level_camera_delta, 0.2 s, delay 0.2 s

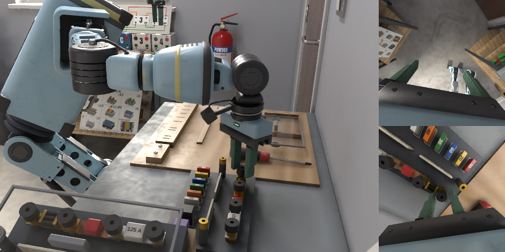R 115 392 696, 0 100 0, -56 0 83, 34. L -146 209 1744, 0 100 0, 30 0 -95, 110. Base. Camera 1255, 0 39 92, 100 0 0

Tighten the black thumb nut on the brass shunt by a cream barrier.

R500500500500398501500 L500500500 B500500500
